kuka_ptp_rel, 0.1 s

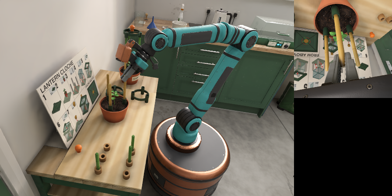R joints -33 -26 119 0 48 0, 461 258 238, 53 34 -77, -54 84 0, 10. Camera 282 994 675, 7 -81 -58, -98 -15 10

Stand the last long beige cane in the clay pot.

PTP_REL {A1 -0.01, A2 0.00, A3 0.30, A4 -0.01, A5 -0.30, A6 0.02}
GRIP(0.0)
